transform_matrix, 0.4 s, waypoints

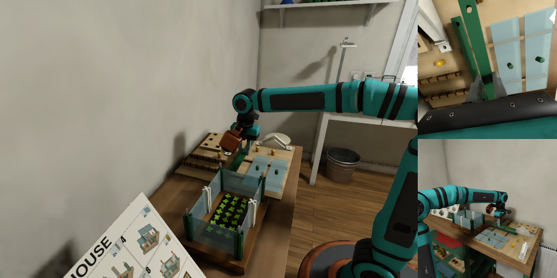R 587 -151 97, 1 0 -100, -100 10 -1, 23. Camera 423 697 620, 31 -83 -47, -94 -33 -4
matrix: -0.098 -0.995 0.009 0.587 -0.995 0.098 0.001 -0.151 -0.002 -0.009 -1.000 0.097; gripper: 0.023

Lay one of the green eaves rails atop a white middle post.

matrix: -0.098 -0.995 0.007 0.584 -0.995 0.098 0.001 -0.086 -0.001 -0.007 -1.000 0.175; gripper: 0.000
